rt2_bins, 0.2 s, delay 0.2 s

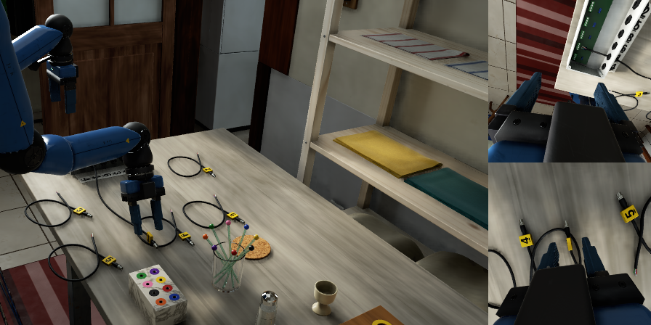R 431 -209 39, -6 -42 -91, -99 13 1, 43. L 444 300 182, 0 0 -100, 0 -100 0, 94. Camera -159 -1146 790, 61 65 -45, 76 -64 10

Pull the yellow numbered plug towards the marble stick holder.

0 128 128 126 128 128 128 170 128 128 128 128 128 128 0
